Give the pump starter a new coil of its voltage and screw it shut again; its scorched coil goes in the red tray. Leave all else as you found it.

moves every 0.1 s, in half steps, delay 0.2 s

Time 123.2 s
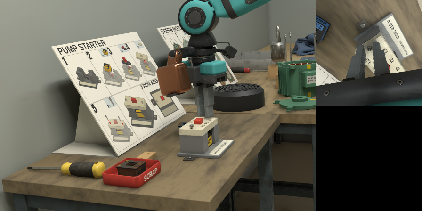C512 R523564519500600500574501433014

R500498500500372500500
R502498501500372500500
R503496499500372500500
R503498499501372498500
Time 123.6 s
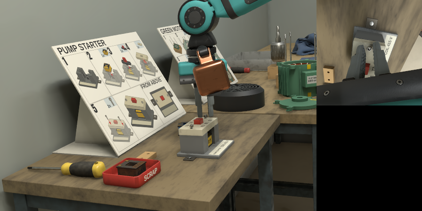C512 R522564519500600500600500507014

R501498498500380500500
R501498498500416500500
R500498500500466500486
R502498501503534499500
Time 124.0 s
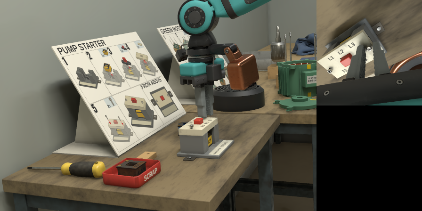C512 R523564519500600499565500576014

R503498499502590501500
R503498499500622500500
R501498498500632500500
R501498498500634500500
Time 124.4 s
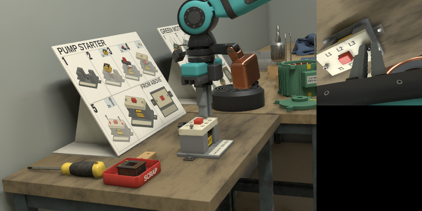C512 R523564519500600500569500572007

R501498498500632500500
R503498499499632502500
R503498499499632502500
R503498499501634503500
